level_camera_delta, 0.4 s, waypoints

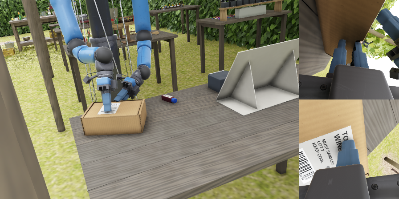R -220 437 987, -1 88 -47, -8 -47 -88, 0. L -195 466 1120, -54 33 -77, -4 -93 -37, 14. Base. Camera 536, -4 39 92, 99 11 0

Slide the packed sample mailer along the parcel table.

R511503430500500500500 L512502431500500500500 B500500500
